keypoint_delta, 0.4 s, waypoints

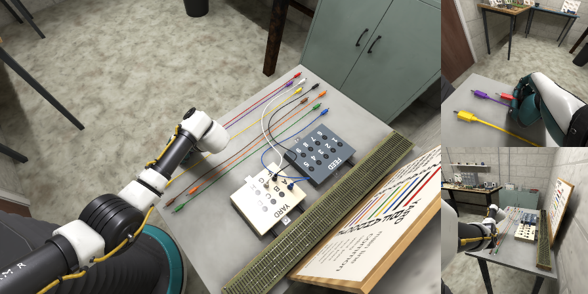R -190 697 333, -36 89 -29, -61 0 79, 0, tips 18 38 105, 21 53 106, 7 43 70, -10 40 62, -21 40 56. Base. Camera 694, -4 88 47, 100 5 0

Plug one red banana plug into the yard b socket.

R502466500497500500497500500t500505498i499495499m500500496r500501496l500500497 B500500500
